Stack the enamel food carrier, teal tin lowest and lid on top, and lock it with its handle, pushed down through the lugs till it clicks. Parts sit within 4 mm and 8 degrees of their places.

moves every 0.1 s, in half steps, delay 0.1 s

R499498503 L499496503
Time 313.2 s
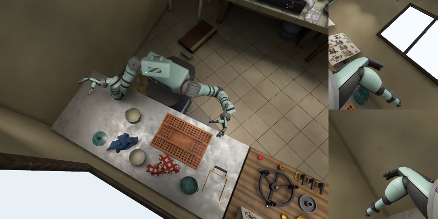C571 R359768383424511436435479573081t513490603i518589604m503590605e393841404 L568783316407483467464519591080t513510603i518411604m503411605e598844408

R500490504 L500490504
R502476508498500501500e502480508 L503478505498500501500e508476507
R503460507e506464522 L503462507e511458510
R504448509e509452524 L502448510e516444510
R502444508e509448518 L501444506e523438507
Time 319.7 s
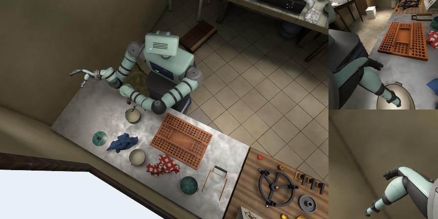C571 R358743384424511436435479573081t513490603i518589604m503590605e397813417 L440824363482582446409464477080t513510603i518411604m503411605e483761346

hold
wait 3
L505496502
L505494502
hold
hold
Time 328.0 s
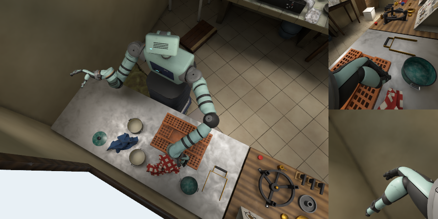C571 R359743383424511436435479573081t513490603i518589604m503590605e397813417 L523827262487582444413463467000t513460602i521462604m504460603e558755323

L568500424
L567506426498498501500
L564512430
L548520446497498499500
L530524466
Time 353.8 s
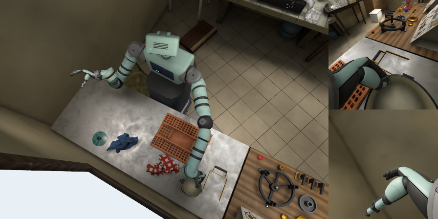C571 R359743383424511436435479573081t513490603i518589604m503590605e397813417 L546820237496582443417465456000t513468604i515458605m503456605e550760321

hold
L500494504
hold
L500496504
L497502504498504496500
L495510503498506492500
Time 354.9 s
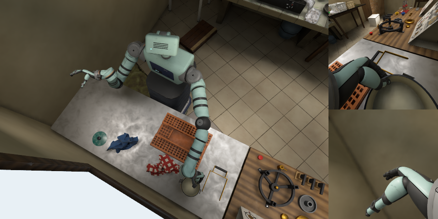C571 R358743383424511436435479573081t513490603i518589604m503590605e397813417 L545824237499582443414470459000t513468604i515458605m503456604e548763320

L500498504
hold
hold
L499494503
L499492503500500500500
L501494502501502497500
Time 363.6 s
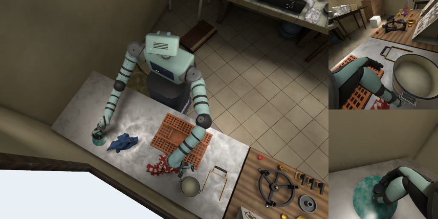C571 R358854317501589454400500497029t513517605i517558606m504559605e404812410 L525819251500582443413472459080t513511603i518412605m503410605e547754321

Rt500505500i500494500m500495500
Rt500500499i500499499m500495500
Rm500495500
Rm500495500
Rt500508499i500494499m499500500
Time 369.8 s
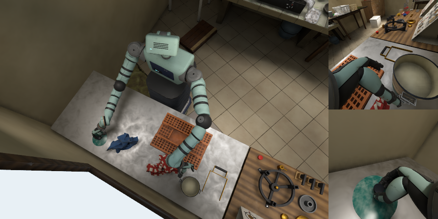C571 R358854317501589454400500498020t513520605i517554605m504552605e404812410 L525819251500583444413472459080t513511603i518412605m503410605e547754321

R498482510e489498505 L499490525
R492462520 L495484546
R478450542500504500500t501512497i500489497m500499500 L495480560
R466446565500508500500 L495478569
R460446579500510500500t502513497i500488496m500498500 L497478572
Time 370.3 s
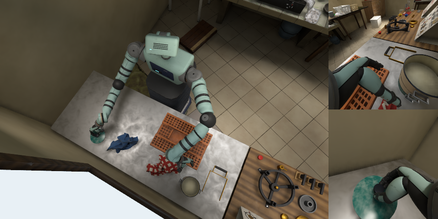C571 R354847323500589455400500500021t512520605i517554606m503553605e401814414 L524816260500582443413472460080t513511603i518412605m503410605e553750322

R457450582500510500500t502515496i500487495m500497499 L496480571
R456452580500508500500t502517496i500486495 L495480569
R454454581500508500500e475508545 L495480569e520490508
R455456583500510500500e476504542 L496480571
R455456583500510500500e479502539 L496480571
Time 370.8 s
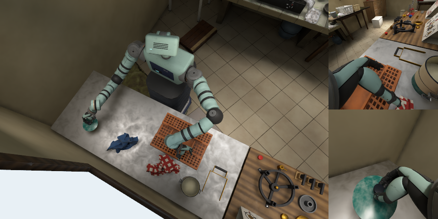C571 R342834345496589454400500508020t512520605i518554605m503552605e395820428 L523812279500582443413472460080t513511603i518412605m503410605e561744326

R455456583500510500500e480500536 L495480569502500499500
R455458583502510499500e481498535 L495480569
R455458583502510499500e481496534 L495480569
R455458583500510500500 L497480568
R455458583501512502500 L499484558
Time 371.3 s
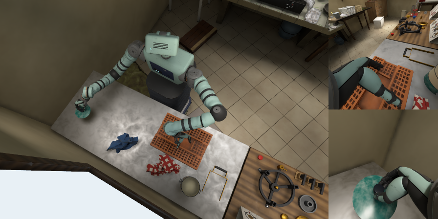C571 R329823368492589455402500517020t512520605i518554605m503552605e390820440 L521807298500582443413472460080t513511603i518412605m503410605e565740328

R453458584501512502500 L498486547
R455460583500510500500 L499490527
R456462585500510500500e478484537
R455462583500510500500 L501498502
R455462583502510499500
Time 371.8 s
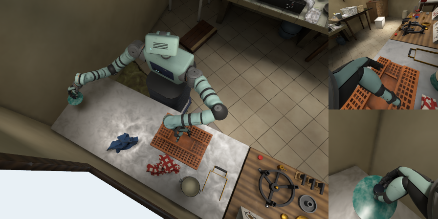C571 R316813391488589456404500527020t512520605i518554605m503552605e385818449 L521804305500583444413472460080t513511603i518412605m503410605e566738329

R456464585503510501500t504517495i499486495
R456464585501510502500
R456466585500510500500
R457472582500510500500e482474537
R465482567501510502500
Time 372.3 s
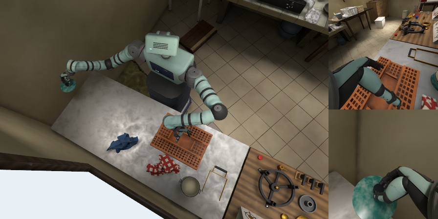C571 R303804414484589457407501536020t513520605i517554605m503552605e379812458 L521805306500583444413472459080t513511603i518412605m503410605e566738329

R477492549501508502500
R488496526
hold
R503496501t501517495
hold
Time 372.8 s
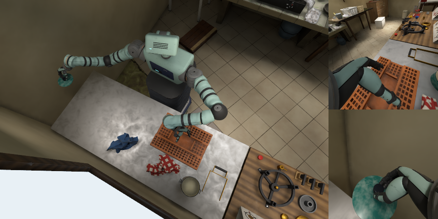C571 R297803423482589458408500540020t513520605i517554605m503552605e378809464 L521805305500583444413473459080t513511603i518412605m503410605e566738329

hold
hold
hold
R504494500 L504500500
R505492502 L506500499
R505492502
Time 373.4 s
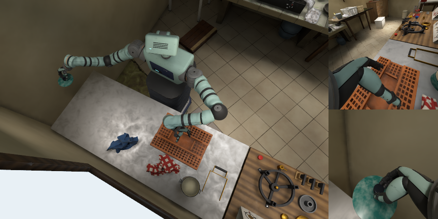C571 R298803423482589458408500540020t512520605i517554605m503552605e378810464 L521805305500583444413472459080t513511603i518412605m503410605e566738329

hold
hold
hold
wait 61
B499501502
B495506511
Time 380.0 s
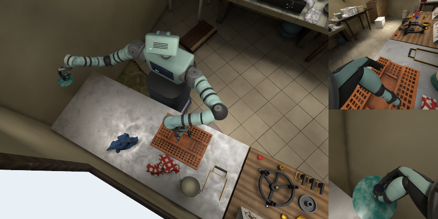C571 R298803423482589458408500540020t512520605i517554605m503552605e378810464 L521805305500583444413473459080t513511603i518412605m503410605e566738329

B487515526
B478525543
Rt502516496i500485495 B471532555
B468536562
B468536563
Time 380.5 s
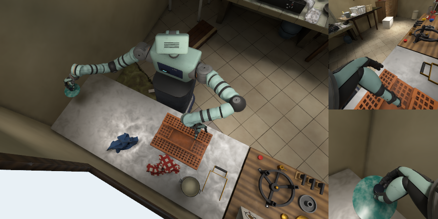C571 R319803397488589456403500526020t512520605i517553605m503552605e389810451 L557805313508583444420472447080t513511603i518412605m503410605e594739341

B470533559
B475527549
B482519535
B492509517
B500504508
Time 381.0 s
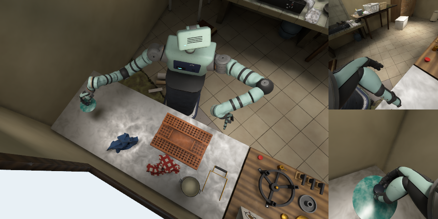C571 R350802369496589455400499508020t512520605i517553605m503552605e411809434 L600805330518583447431472434080t513511603i518412605m503410605e632738366

B505507512
B510514523
B514520535
B517527545
B521533554
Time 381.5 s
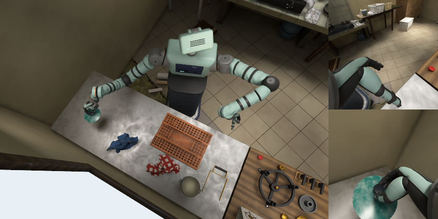C571 R366803342501589455400500497020t512520605i517553605m503552605e422810413 L619805330524583449438473426080t513511603i518412605m503410605e650739371

B524537562
B525540568
B526543573
B527545576
B528545576
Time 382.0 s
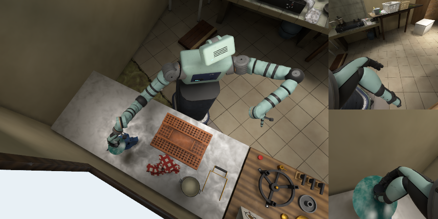C571 R414803290512589456404500474020t512520605i517553605m503552605e447810376 L662805337535583456457473414080t513511603i518412605m503410605e679739382

B527545575
Rt504516496 B526544573
B525541569
B523536562
B520532555
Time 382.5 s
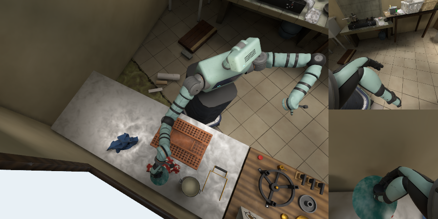C571 R486803245523589461415500448020t513520605i517553605m503552605e494810337 L711805359546583468483472405080t513511603i518412605m503410605e715738408

B517527546
B514521536
B510514525
B505508514
Rt501517496m500499500
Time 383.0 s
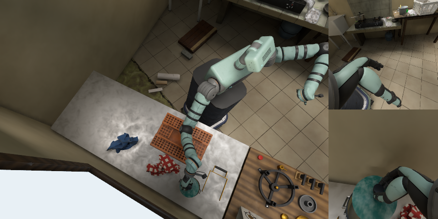C571 R527802231528589465423499436020t513520605i517553605m503552605e525810320 L734805376550583474497472404080t513511603i518412605m503410605e731738426

hold
hold
hold
hold
hold
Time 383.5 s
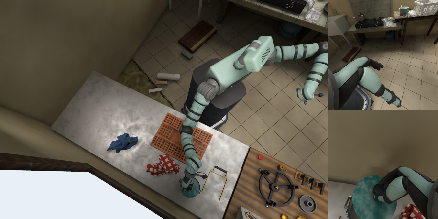C571 R527803230529589465423500436020t512520605i517553605m503552605e527810320 L733805376550583475497473404080t513511603i518412605m503410605e732738427

hold
hold
hold
hold
hold
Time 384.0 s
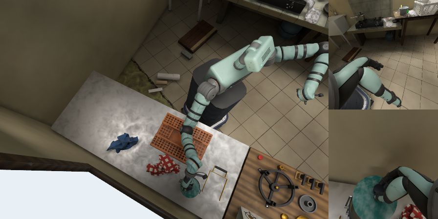C571 R527803230529589465423500436020t512520605i517553605m503552605e527810320 L733805376550583475497473404080t513511603i518412605m503410605e732738427

hold
hold
Rt504516496
hold
hold
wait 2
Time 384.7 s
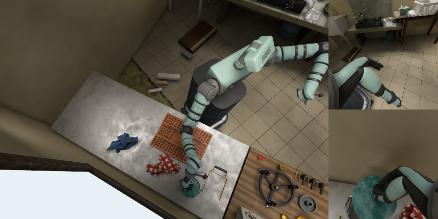C571 R527803230529589465423500436020t513520605i517553605m503552605e527810320 L733805376550583475497472404080t513511603i518412605m503410605e732738427

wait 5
R506514504501500502500
R512532506
R512536506503500501500t501516496
R509532505
R506526504
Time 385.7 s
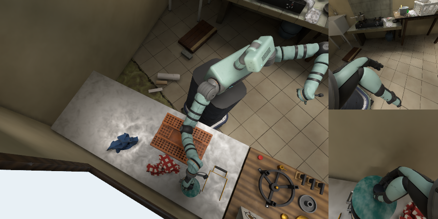C571 R529809231528590466423500436020t513520605i517553605m503552605e527813322 L733805376550583475497473404080t513511603i518412605m503410605e732738427

R502518504
R500508504
hold
hold
hold
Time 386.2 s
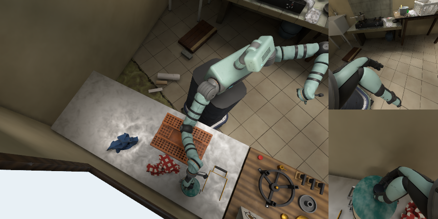C571 R529814231528590466423500436020t512520605i517553605m503552605e527815324 L733805376550583475497472404080t513511603i518412605m503410605e732738427

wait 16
Rt502512497i500489496
Rt501504499i500496499m500499500
Rt500499500i500501500m500501500
Rt500499500m500502500
Rt500498500i500502500m500503500
Rt500498500i500502500m500504501
Rt500495500i500507500m500509501
Rt500491500i500511500m500516501
Rt500488500i500514500m500523500
Rt500485500i500516500m500527499
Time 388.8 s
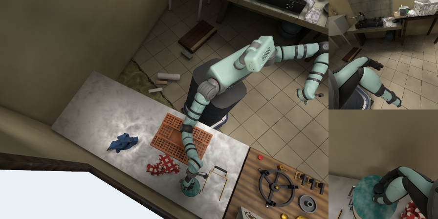C571 R530814231528590466423500436039t512512605i518564606m504562605e527815324 L733805376550583475497472404080t513511603i518412605m503410605e732738427

Rt500483500i500517500m500523499
R498496501t501490499m500510499
R499480503t501503499i500498499m500495500
R499458503m500490501
R501438502
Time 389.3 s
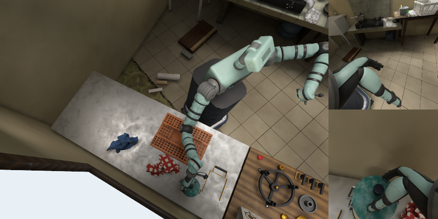C571 R529813231528590467423500436073t513497605i518581606m503584604e527814323 L733805376550583475497473404080t513511603i518412605m503410605e732738427

R501426502
R501422502
R501422502e507458468
R502430504
R500444504
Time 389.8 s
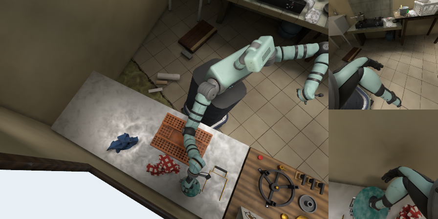C571 R530794231528590467423500436062t513502604i518576605m504577605e530805315 L733805376550583475497473404080t513511603i518412605m503410605e732738427

R499464503
hold
hold
hold
hold
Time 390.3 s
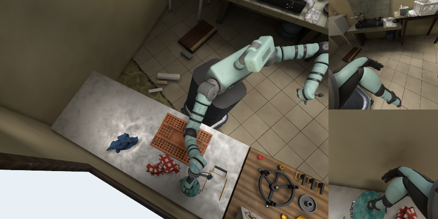C571 R529787231528590467423500436061t513502604i518576605m504577605e531801312 L733805376550583475497472404080t513511603i518412605m503410605e732739427

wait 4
R500492500497500504500
R502486495494498510500
R505480491489496514500
R507476486483492521500e492496502
R508468480480490527500e490496502
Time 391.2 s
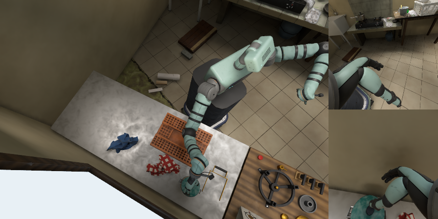C571 R530784229521590462425490435061t513502604i518576605m504577605e530800312 L733805376550583475497472404080t513511603i518412605m503410605e732738427

R513460476477488535500e484492503
R519456475472484544500e481492507
R527450474468478553500e477492508
R541446474466474563500e476490509
R556446478464468573500e476488509
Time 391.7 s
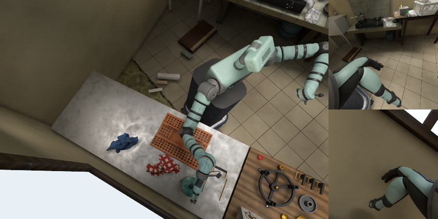C571 R536771219488577438456440434062t513502604i518576605m504577605e524798314 L733805376550583475497473404080t513511603i518412605m503410605e732739427

R576450482463462582500e472486511
R598462491461456591500e470486512
R620478505461450600500e471486514
R639504523462444607500e471482514
R649536538465438608500e473480513
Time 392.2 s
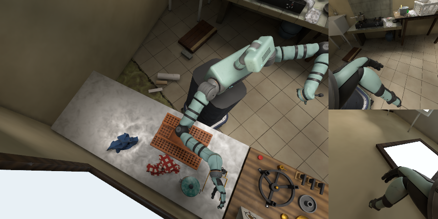C571 R560762217471534410539418457062t513502604i518576605m504577605e518794316 L733805376550583475497472404080t513511603i518412605m503410605e732739427

R648560547468432597500
R640570544477428577500
R626570538487428557500
R609570535498430547500
R591574539508432545500e531482472
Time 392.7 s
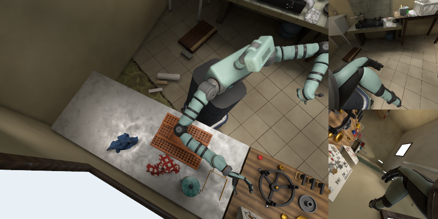C571 R600779227521504402593469519062t513502604i518576605m504577605e515790317 L733805376550583475497472404080t513511603i518412605m503410605e732738427

R570580544514436544500e534484473
R546588547519440549500e535482472
R523586549521444550500e535480472
R503584549527452552500e535480475
R485574547531460552500e534478477
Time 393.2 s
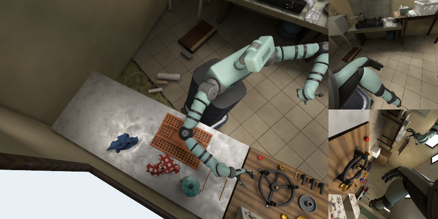C571 R615804240562536430574501567062t513502604i518576605m504577605e523785310 L733805376550583475497472404080t513511603i518412605m503410605e732739427

R469562541532466549500e534478477
R458550538531472547500e532476478
R455538535532478545500e531480481
R452524529530484541500e528482484
R453514527529490537500e526484485
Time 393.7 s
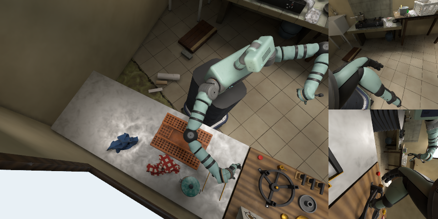C571 R605821252551578464551507586062t513502604i518576605m504577605e530779305 L733805376550583475497472404080t513511603i518412605m503410605e732738427

R457504522526494532500e523484489
R465498519522496527500e522486490
R472494516517498523500e520490491
R477494511515500517500
R484494508510500511500
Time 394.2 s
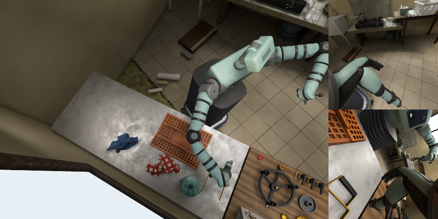C571 R593824257530594484545501589062t513502604i518576605m504577605e534776303 L733805376550583475497472404080t513511603i518412605m503410605e732738427

hold
R497496504501500502500
hold
hold
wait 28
R499518503t499503500i500498500m500499500
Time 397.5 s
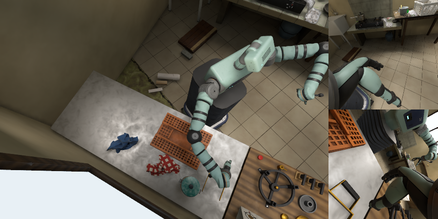C571 R592823258526596487545500589062t513502604i518576605m503577605e535774303 L733805376550583475497472404080t513511603i518412605m503410605e732738427

R499542503t499506500i500495500m500495500
R501558502t500506500i500495500
R501568502t500506500i500495500m500495500
R499572503t500505500i500495500m500495500
R496572502t500505500i500495500m500495500
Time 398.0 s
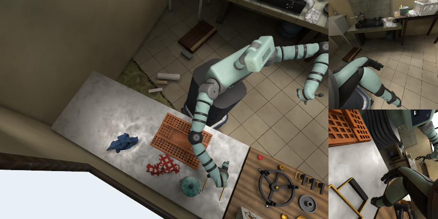C571 R592840258526596487545499589047t513510604i518569605m504570605e538783303 L733805376550583475497472404080t513511603i518412605m503410605e732738427

R498568501t500504500i500495500m500495500
R499564503t500504500i500495500m500495500
R499550503t500504500i500495500m500495500
R500536504t500504500i500495500m500495500
R500518504t500503500i500495500m500495500
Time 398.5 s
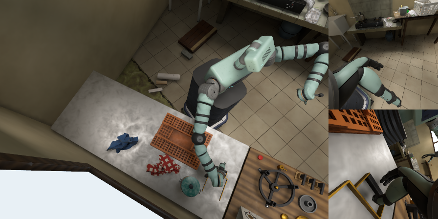C571 R592856258527596487545499589035t513515604i518562605m504563605e543790303 L733805376550583475497472404080t513511603i518412605m503410605e732738427

Rt500504500i500495500m500495500
Ri500495500m500495500
R499496503t500504500i500495500m500495500
Rt500504500i500495500m500495500
Rt500504500i500495500m500495500
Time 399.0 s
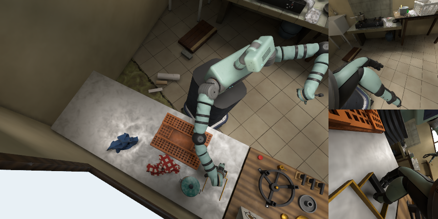C571 R592858258526596487545500589021t513521604i518554605m504555605e544791304 L733805376550583475497472404080t513511603i518412605m503410605e732738427

Rt500504500i500495500m500495500
Rt500504500i500500499m500495500
Rt500504500i500501500m500495500
Rt500501500i500499500m500499500
Rt500505498i500495499m500499498
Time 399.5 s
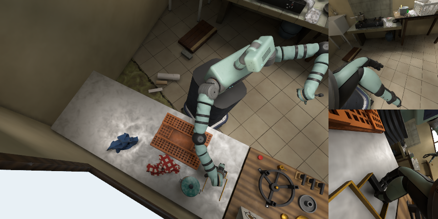C571 R592858258526596487545500589014t513524605i518552605m504550606e544791304 L733805376550583475497472404080t513511603i518412605m503410605e732738427

Rt501511497i500492498m500497498
Rt501513496i499491497m500495498
hold
Rt501513496
hold
hold
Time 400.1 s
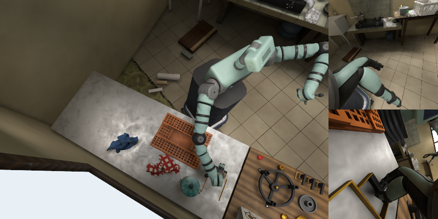C571 R592858258526596487545500589012t513525604i517549605m503549605e544791304 L733805376550583475497472404080t513511603i518412605m503410605e732738427

hold
Rt502512496
hold
hold
hold
